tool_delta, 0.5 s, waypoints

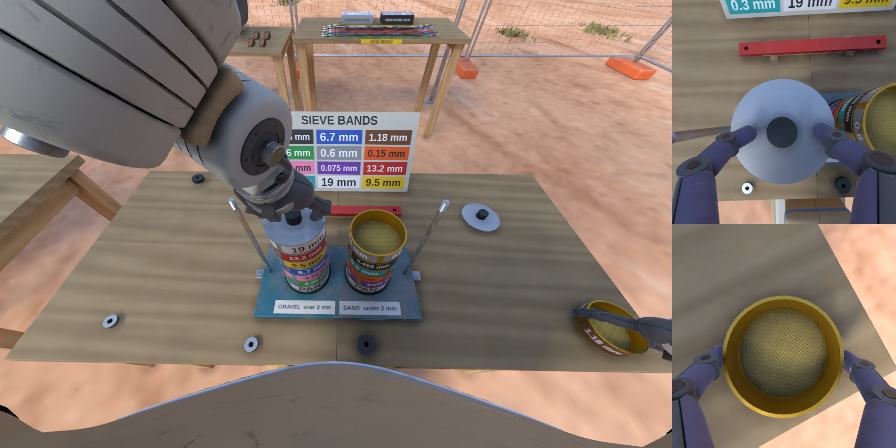R 591 515 106, 21 92 34, 86 -1 -51, 102, tips 0 -60 146, 0 58 147. L -73 295 238, 0 92 40, 100 0 -2, 53, tips 0 35 146, 0 -34 147. Base. Camera 545, 0 80 60, 100 0 0

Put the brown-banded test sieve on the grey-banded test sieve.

R524447471504500492485t500521501i500470500 L548465484501497498499t500500500i500500500 B500500500
